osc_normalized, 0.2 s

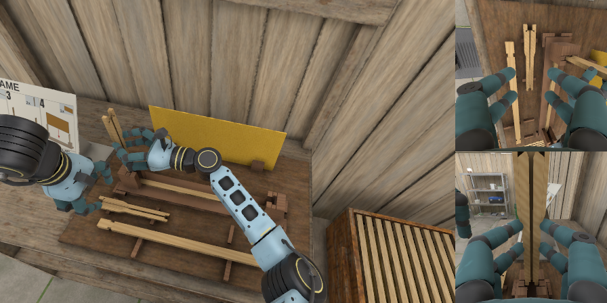R 513 145 205, 0 100 0, 100 0 0, 18, tips 18 -16 130, 19 17 131, -19 17 131, -19 -16 131. L 384 144 202, 26 0 -97, 97 1 26, 40, tips 19 28 131, 19 -28 131, -19 -28 131, -19 28 131. Base. Camera 189 -160 679, 62 8 -78, 22 -97 7

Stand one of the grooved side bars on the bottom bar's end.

[0.001, -0.001, -0.138, 0.006, 0.004, 0.000, 0.95, 0.000, 0.000, 0.000, 0.000, 0.000, 0.000, 0.000, 0.000, 0.000, 0.000, 0.000, 0.000, 0.000, 0.000, 0.000, 0.000, 0.000, 0.000, 0.28, 0.000, 0.000, 0.000, 0.000, 0.000, 0.000, 0.000, 0.000, 0.000, 0.000, 0.000, 0.000, 0.000, 0.000, 0.000]
